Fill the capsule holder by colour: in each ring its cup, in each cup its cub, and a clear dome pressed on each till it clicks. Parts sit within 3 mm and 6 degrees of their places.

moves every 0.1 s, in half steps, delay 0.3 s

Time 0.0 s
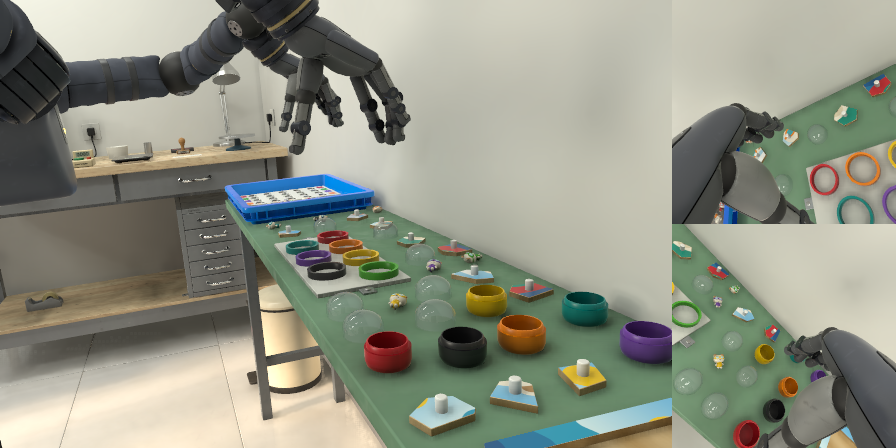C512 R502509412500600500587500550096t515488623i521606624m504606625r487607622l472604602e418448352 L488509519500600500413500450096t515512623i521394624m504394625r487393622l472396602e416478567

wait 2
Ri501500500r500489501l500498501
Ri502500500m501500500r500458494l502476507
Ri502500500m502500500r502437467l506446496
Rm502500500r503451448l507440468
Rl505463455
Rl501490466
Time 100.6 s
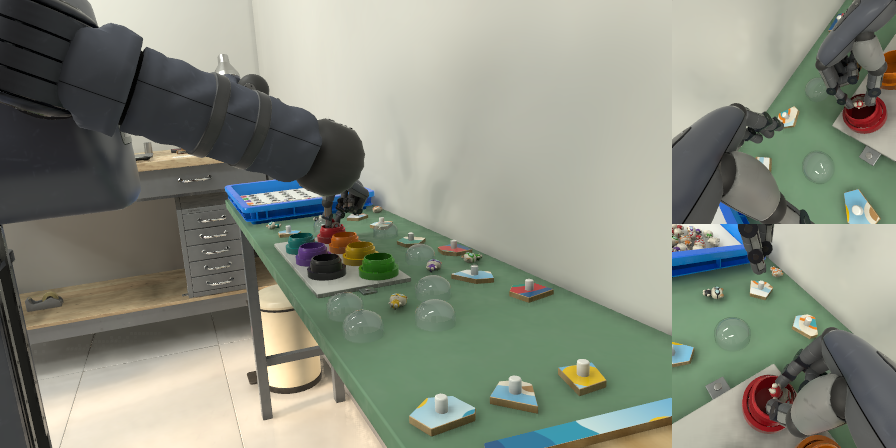C512 R495561533471593524564500576005t515533624i516561626m506544568r490541560l479540555e497515422 L480539563500600500401500513096t515512623i521394624m504394625r487393622l472396602e377483574

Rt500497500i500503500
Rt500496500i500504500
Rt500496500
Rt500496500i499504500
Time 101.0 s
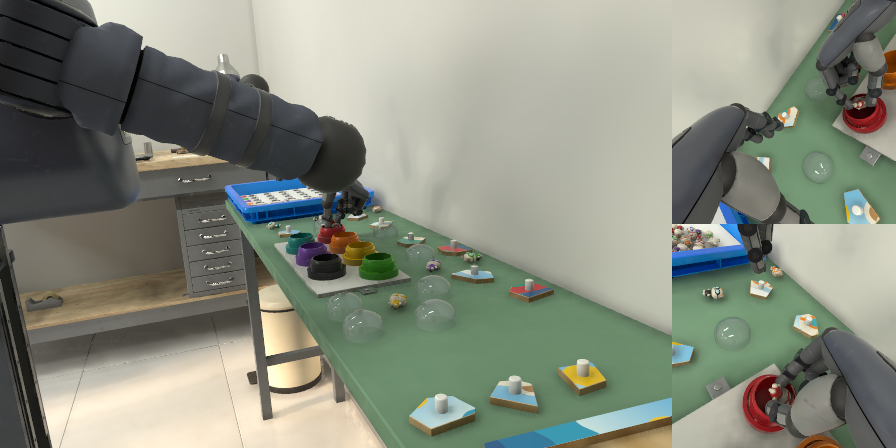C512 R495561533471593525564500576007t515531624i516563626m506544568r490541560l479540555e497515422 L480539563500600500401500513096t515512623i521394624m504394625r487393622l472396602e377483574

Rt500496500i499504500
Rt499496500i499504500
R501500498t499495500i499504500
R501494498t499495501i499504501
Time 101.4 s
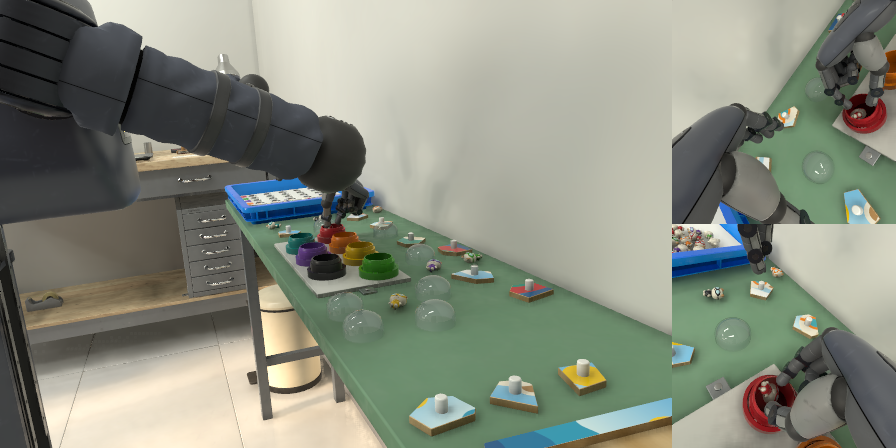C512 R495560533471593525564500577010t516529624i516565625m506544568r490541560l479540555e497515422 L480539563500600500401500513096t515512623i521394624m504394625r487393622l472396602e377483574

R501488498t499499501i500499500m500500506r500499505l500499505e508482499
R500490500t500504500i501495499m500500504r500500503l500499503
Rt500506499i501493498m500500501r500501500l501500500
Rt500501500i500501500m500500502r500500502l500500501
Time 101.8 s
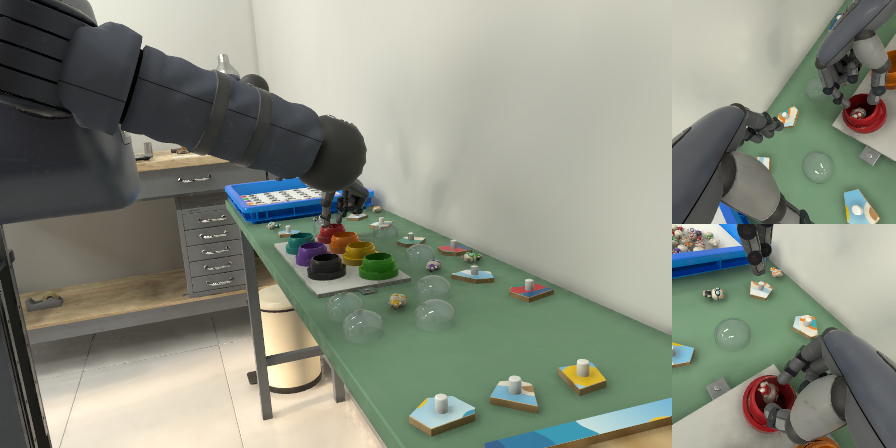C512 R495559533471593524564500576015t515526624i515567626m506544569r490541562l479540556e498513421 L480539563500600500401500513096t515512623i521394624m504394625r487393622l472396602e377483574

R500498500i499503501r500500502
hold
Rm500500501r500500501
R502498497500502500500t500499500l501500501
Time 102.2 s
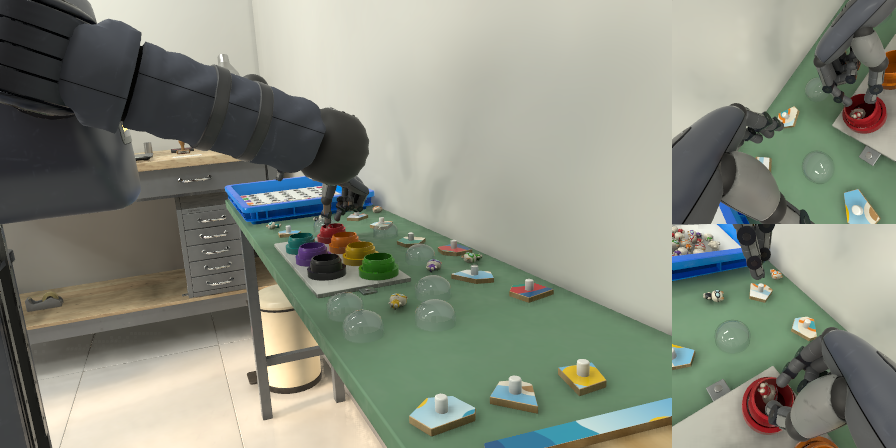C512 R495559533471593524564500576010t515529624i516565625m506543573r490541565l478539558e498512422 L480539563500600500401500513096t515512623i521394624m504394625r487393622l472396602e377483574

R503494492500504500500
R512492481500512500500t500499500i500501500
R524492465502522501500t500499500
R534498448502530504500
R537500441502534504500
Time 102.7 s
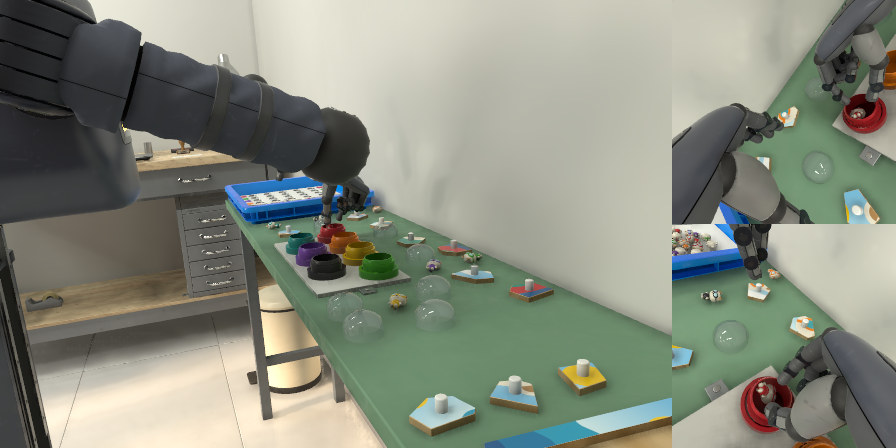C512 R496558532472593525566500575011t515528624i515566626m507543574r490541566l479539560e499513420 L480539563500600500401500513096t515512623i521394624m504394625r487393622l472396602e377483574

R539502439503538502500
R539500439503538502500e510514447
R539502439503538502500e507512450
R540502437503538502500e505514454
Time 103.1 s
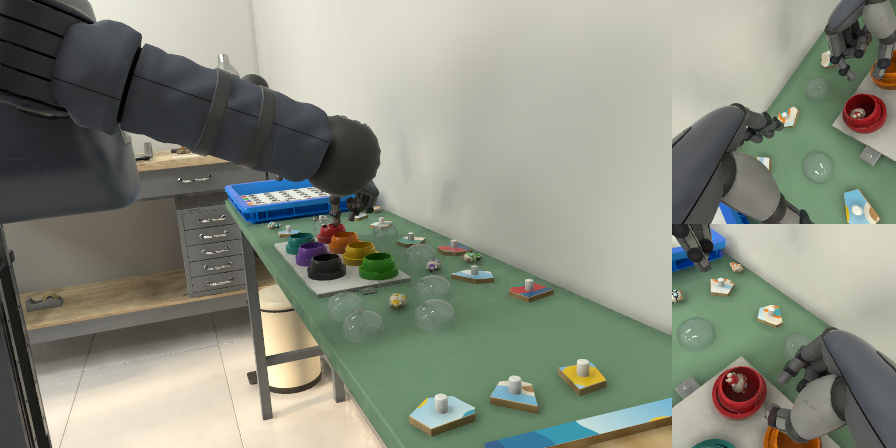C512 R503557521477592533582500558012t515528624i515567626m507543574r490541566l479539560e502517409 L480539563500600500401500513096t515512623i521394624m504394625r487393622l472396602e377483574

R540502437503538500500e503514457
R539502439503538500500
R537500441504538501500
R537502441503538502500
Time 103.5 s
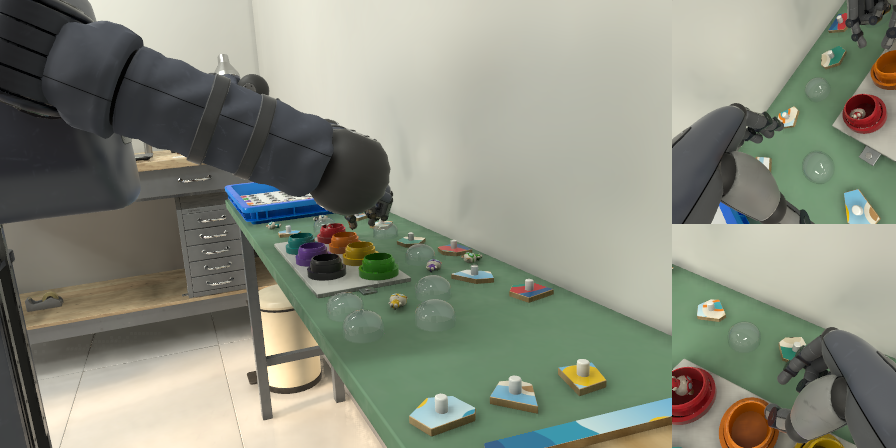C512 R512558508486590541595500532012t515527624i515567626m507543574r490541566l479539560e503519399 L480539563500600500401500513096t515512623i521394624m504394625r487393622l472396602e377483574

R539502439502538501500
R539502439503538500500e499506469
R540502440503538500500
R539502442503538500500
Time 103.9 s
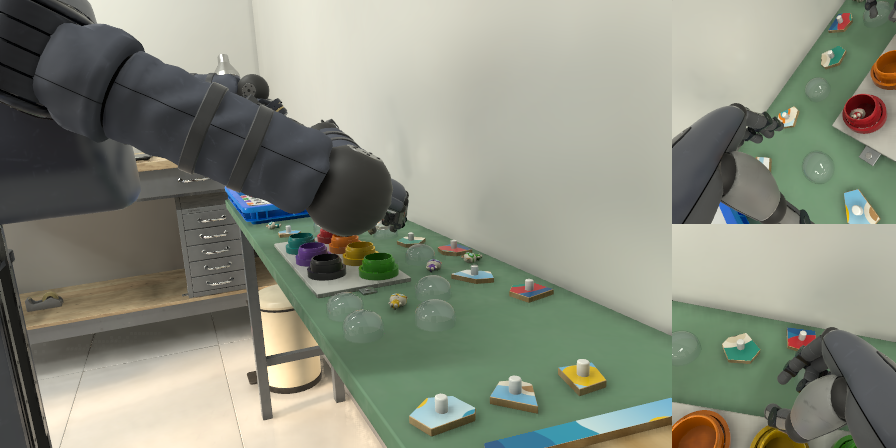C512 R521558495498589546600500504012t515527624i515567626m507543574r490541566l479539560e502523391 L480539563500600500401500513096t515512623i521394624m504394625r487393622l472396602e377483574

R537504441503536500500
R535508444504536498500
R531510453504530498500e495506484
R521514468501520498500e497502490
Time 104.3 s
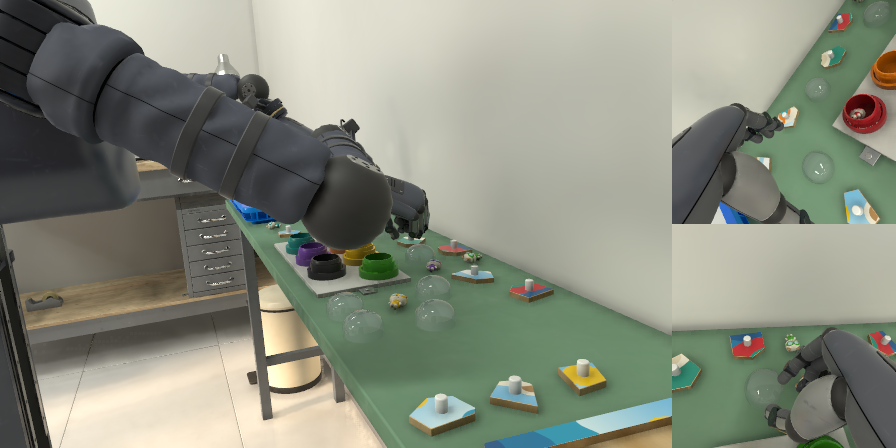C512 R529558482511588547597500476012t515527624i515567626m507543574r490541566l479539560e500525385 L480539563500600500401500513096t515512623i521394624m504394625r487393622l472396602e377483574

R513510482500512500500
hold
hold
hold
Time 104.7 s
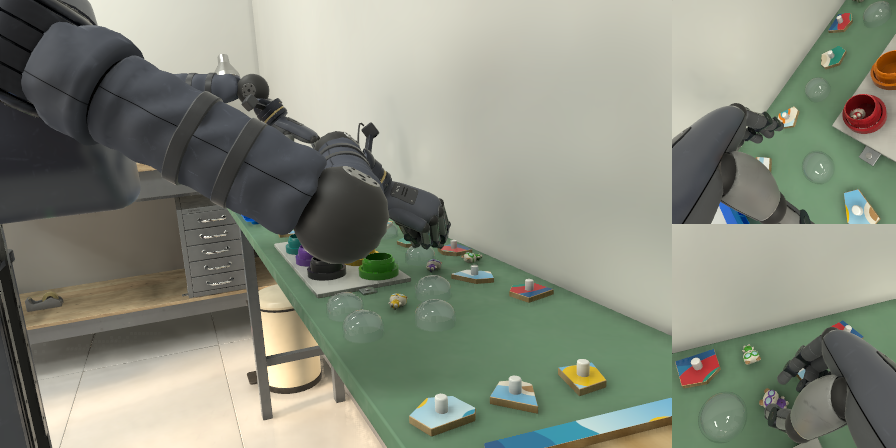C512 R536560473521587545591500458012t515527624i515567626m507543574r490541566l479539560e499526382 L480539563500600500401500513096t515512623i521394624m504394625r487393622l472396602e377483574

hold
R500510500
R500524500
R500536500500502500500
R500542500
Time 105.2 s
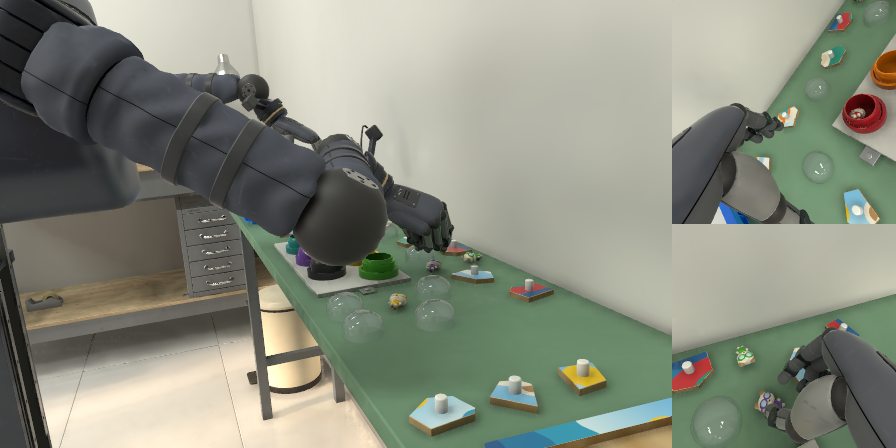C512 R536561473521587545590500457012t515527624i515567626m507543574r490541566l479539560e499527382 L480539563500600500401500513096t515512623i521394624m504394625r487393622l472396602e377483574

R500534500
R500520500
hold
hold
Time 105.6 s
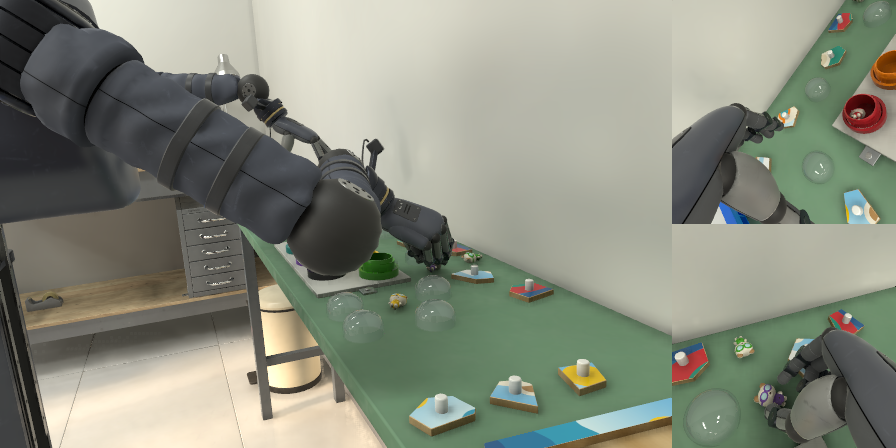C512 R536569473522587545590500456012t515527624i515567626m507543574r490541566l479539560e497530382 L480539563500600500401500513096t515512623i521394624m504394625r487393622l472396602e378483574

R500504500
hold
Rt500503500i500496500
Rt500504500i500495500
Ri500494500
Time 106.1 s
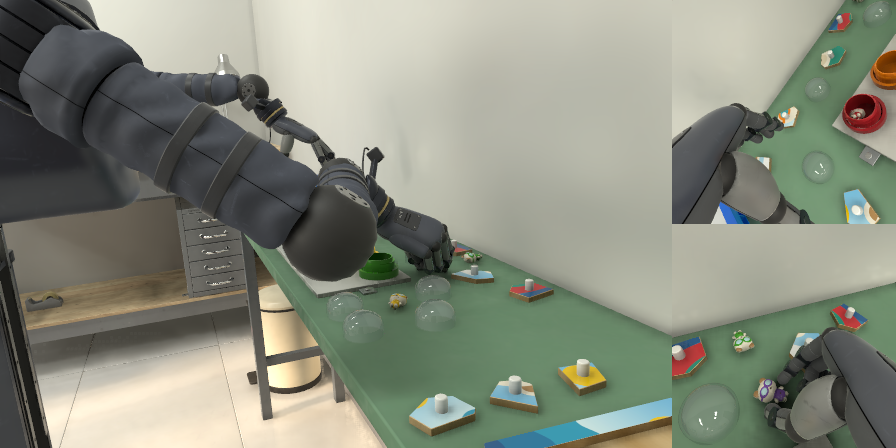C512 R536570473522587545590500456012t515528624i515566626m507543574r490541566l479539560e497530382 L480539563500600500401500513096t515512623i521394624m504394625r487393622l472396602e378483574

Rt499504500i500493499
hold
Rt500499500i500497499
Rt500503499i501494498m500500499r500500499l500500499
Rt500504499m500500497r500500497l500500497
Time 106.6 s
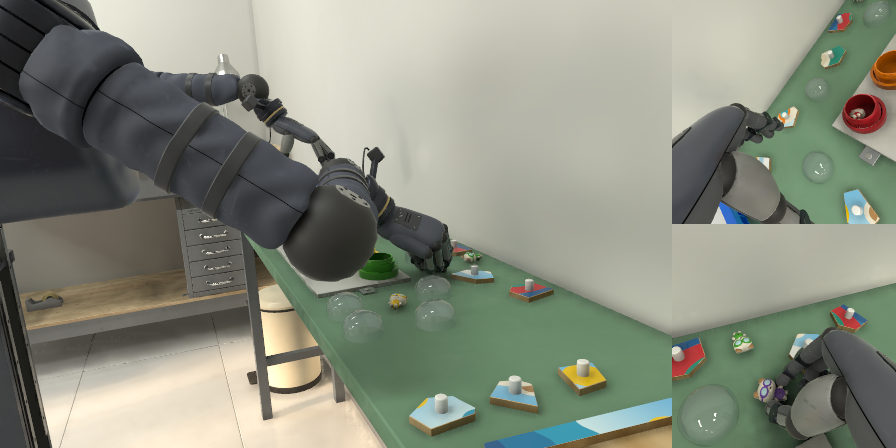C512 R536570473522586545590500456006t515532624i515562626m507543574r490541566l479539560e497530382 L480539563500600500401500513096t515512623i521394624m504394625r487393622l472396602e378483574

hold
R499500502m500500497r500500497l500500497
R499494502m500500497r500500497
R495484504497496500500e510488500
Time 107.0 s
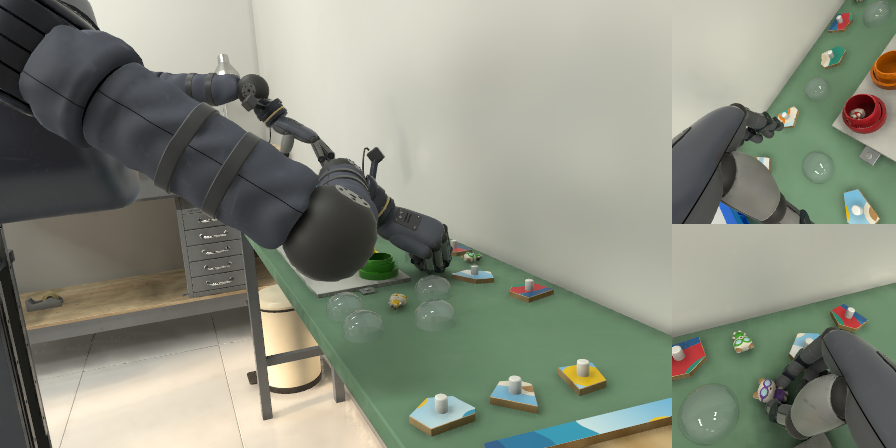C512 R536570473522587545590500456005t516532624i516561625m507544572r490541564l479539558e497530382 L480539563500600500401500513096t515512623i521394624m504394625r487393622l472396602e378483574

R491474506494490501500t500504499i501496499m500500498r499501499l500501499e514480501
R480468510490482503500
R472466514485474506500
R467464517482470507500i500496499
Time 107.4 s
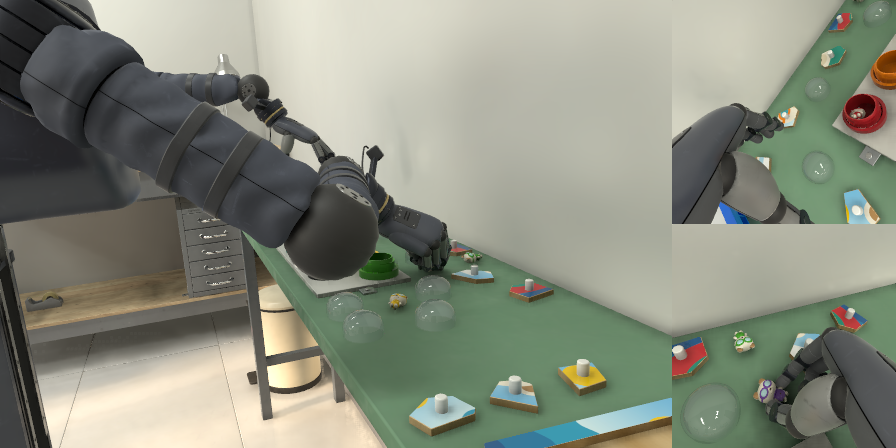C512 R535568474521587544591500458006t515532624i516561625m507544569r490540561l479539555e498528383 L480539563500600500401500513096t515512623i521394624m504394625r487393622l472396602e377483574

R466462519481468506500
R463466519480468503500
R463472519480468503500
R463482519480468503500e514472521
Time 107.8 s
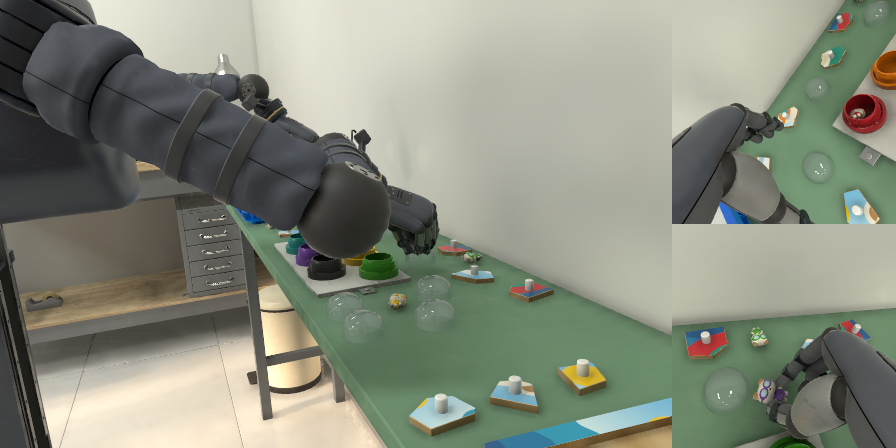C512 R529560476509592537597500476006t515532624i516561625m507544568r490541561l478540555e502523385 L480539563500600500401500513096t515512623i521394624m504394625r487393622l472396602e377483574

R464490521482468501500e513474522
R463494522481468498500e509478524
R462496521481468498500
R462496521481468498500
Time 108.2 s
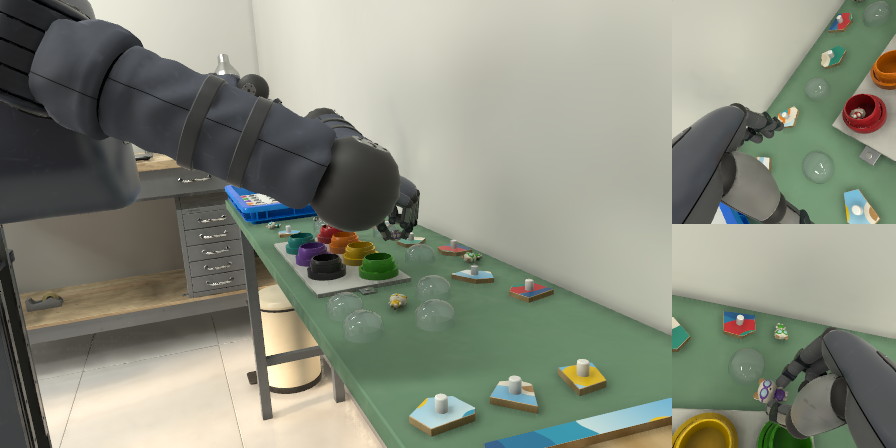C512 R520555480500597524600500500006t515532624i516561625m507544568r490541561l478540555e505517389 L480539563500600500401500513096t515512623i521394624m504394625r487393622l472396602e377483574

R460498520482468497500
R462498521482468494500
R461498518482468494500
R460496520482468494500
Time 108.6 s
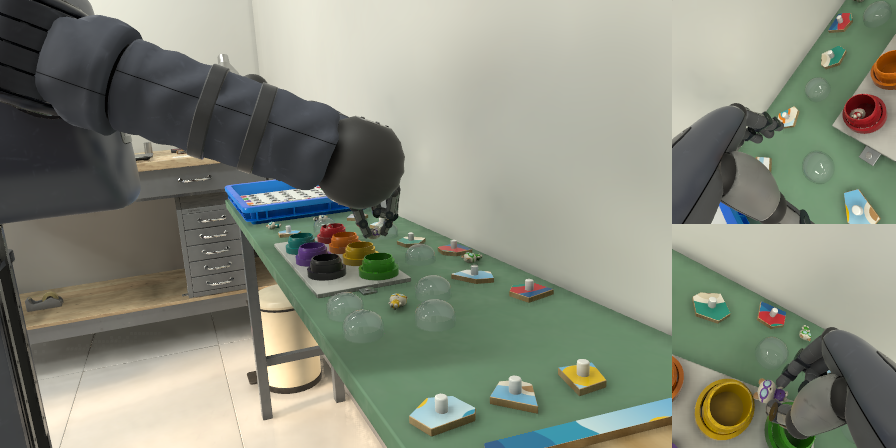C512 R512555485498599510597500523006t515532624i516561625m507544568r490541561l478540555e506514395 L480539563500600500401500513096t515512623i521394624m504394625r487393622l472396602e377483574

R460496520482468491500
R460498520483468490500e501478536
R460498520486468489500e500478533
R458498519486468489500e497480533
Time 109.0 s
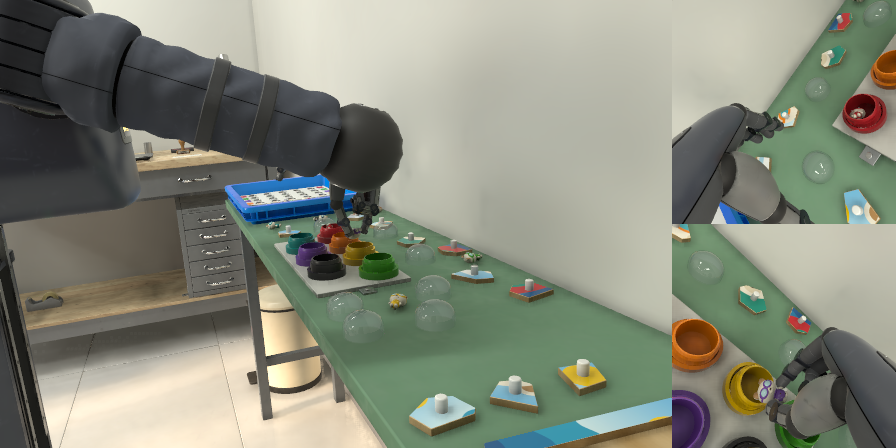C512 R504554488502600496589500546006t515532624i516561625m507544568r490541561l478540555e506510403 L480539563500600500401500513096t515512623i521394624m504394625r487393622l472396602e378483574

R458498519486468489500
R458498519487468488500
R458498519488468486500
R460498517488468486500
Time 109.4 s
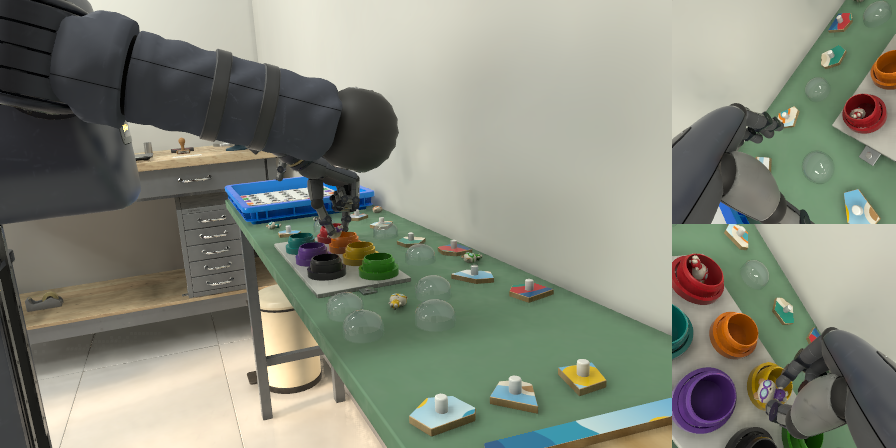C512 R495554492512598486575500566006t515532624i516561625m507544568r490541561l478540555e505506410 L480539563500600500401500513096t515512623i521394624m504394625r487393622l472396602e378483574

R462500514490472487500e488500529
R472498511493478490500e489508522
R482498507496486492500e492512511
R493500502e496510502
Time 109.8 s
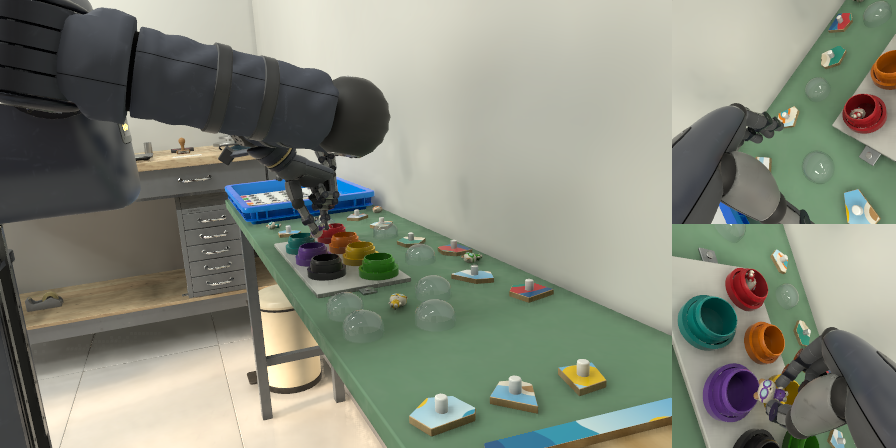C512 R487553496526595481557500582006t515532624i516561625m507544568r490541561l478540555e504504417 L480539563500600500401500513096t515512623i521394624m504394625r487393622l472396602e378483574

hold
R500500500500500500500
hold
R500500500
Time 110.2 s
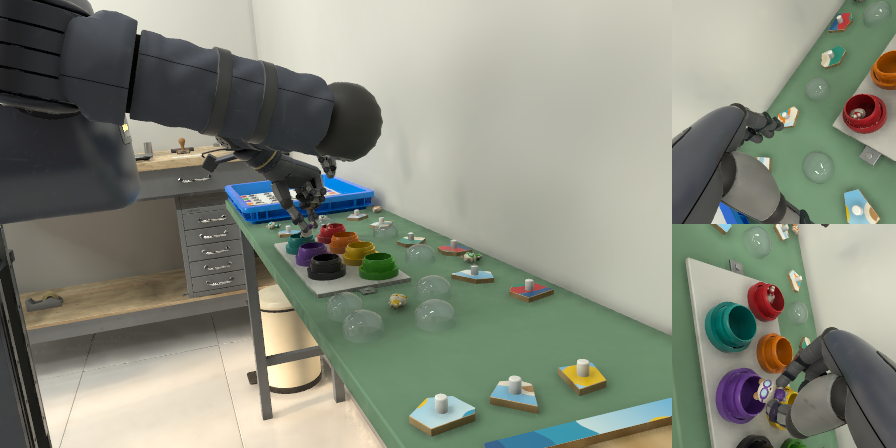C512 R484553498532593481550500587006t515532624i516561625m507544568r490541561l478540555e502506418 L480539563500600500401500513096t515512623i521394624m504394625r487393622l472396602e377483574

R501506498
R501512498e494524495
R500520500e492532494
R500524500e489534494
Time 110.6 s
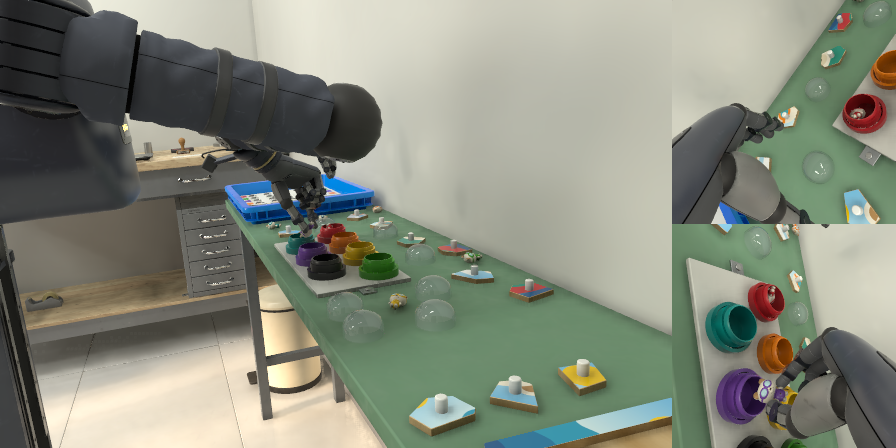C512 R484553498532593481550500587006t515532624i516561625m507544568r490541561l478540555e502506418 L480539563500600500401500513096t515512623i521394624m504394625r487393622l472396602e377483574

R500522500e490530493
R500520500e492524494
R500514500e492522494
R500508500t500503499i500497499e491522496
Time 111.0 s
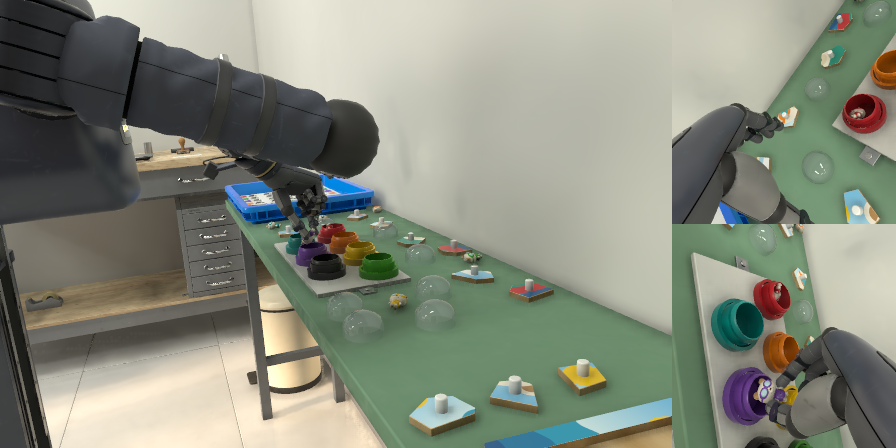C512 R484558498532593481550500587006t515532624i516561625m507544568r490541561l478540555e500513417 L480539563500600500401500513096t515512623i521394624m504394625r487393622l472396602e377483574

Rt500501500i500499500
Rt500499500i500501500
Rt500498500i500502500
Rt500497500i500503500
